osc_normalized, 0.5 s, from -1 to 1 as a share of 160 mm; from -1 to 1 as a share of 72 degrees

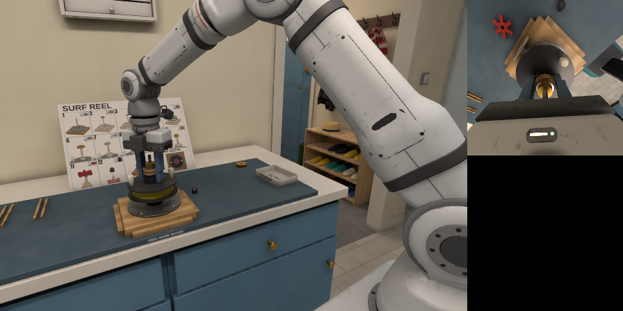R 608 244 119, -1 0 -100, -77 -63 1, 38. Camera -42 404 381, 80 -50 -31, -53 -85 -1

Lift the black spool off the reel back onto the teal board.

[0.005, 0.005, 0.571, 0.000, 0.000, 0.000, 1.00]
